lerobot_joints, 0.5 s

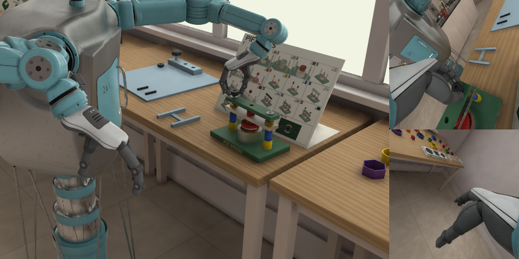R joints 73 135 -62 139 -89 52 -148, 270 -480 258, 0 0 -100, 96 -29 0, 96, tips 15 -12 123, 21 106 124, 4 106 125. L joints 100 30 -103 64 126 -108 -131, 472 232 160, -3 0 -100, 97 24 -3, 26, tips 14 -24 124, 24 -65 126, 6 -66 126. Torso joints 320. Base. Camera 496 -1176 710, -9 89 -44, 99 11 1
{"right_j1.pos": 73.2, "right_j2.pos": 135.1, "right_j3.pos": -61.8, "right_j4.pos": 139.2, "right_j5.pos": -89.4, "right_j6.pos": 51.9, "right_j7.pos": -148.4, "right_grip.pos": 100, "right_thumb_x.pos": 15.0, "right_thumb_y.pos": -12.0, "right_thumb_z.pos": 123.1, "right_index_x.pos": 21.2, "right_index_y.pos": 105.6, "right_index_z.pos": 124.2, "right_middle_x.pos": 4.0, "right_middle_y.pos": 106.3, "right_middle_z.pos": 125.3, "left_j1.pos": 100.2, "left_j2.pos": 30.3, "left_j3.pos": -103.2, "left_j4.pos": 63.9, "left_j5.pos": 126.5, "left_j6.pos": -108.1, "left_j7.pos": -131.0, "left_grip.pos": 27, "left_thumb_x.pos": 13.8, "left_thumb_y.pos": -24.5, "left_thumb_z.pos": 124.2, "left_index_x.pos": 24.4, "left_index_y.pos": -64.9, "left_index_z.pos": 125.8, "left_middle_x.pos": 5.7, "left_middle_y.pos": -65.9, "left_middle_z.pos": 125.8, "t1.pos": 320.1, "forward.pos": 0.0, "left.pos": 0.0, "turn_left.pos": 0.0}

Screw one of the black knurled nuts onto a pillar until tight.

{"right_j1.pos": 73.1, "right_j2.pos": 135.0, "right_j3.pos": -62.0, "right_j4.pos": 139.3, "right_j5.pos": -89.7, "right_j6.pos": 51.7, "right_j7.pos": -148.3, "right_grip.pos": 100, "right_thumb_x.pos": 15.0, "right_thumb_y.pos": -12.0, "right_thumb_z.pos": 123.1, "right_index_x.pos": 21.2, "right_index_y.pos": 105.6, "right_index_z.pos": 124.3, "right_middle_x.pos": 4.0, "right_middle_y.pos": 106.3, "right_middle_z.pos": 125.3, "left_j1.pos": 102.4, "left_j2.pos": 51.8, "left_j3.pos": -104.3, "left_j4.pos": 85.8, "left_j5.pos": 133.1, "left_j6.pos": -71.0, "left_j7.pos": -80.3, "left_grip.pos": 38, "left_thumb_x.pos": 15.1, "left_thumb_y.pos": -21.0, "left_thumb_z.pos": 124.2, "left_index_x.pos": 24.5, "left_index_y.pos": -72.3, "left_index_z.pos": 125.8, "left_middle_x.pos": 5.7, "left_middle_y.pos": -73.4, "left_middle_z.pos": 125.4, "t1.pos": 321.2, "forward.pos": 0.1, "left.pos": 0.0, "turn_left.pos": 0.0}
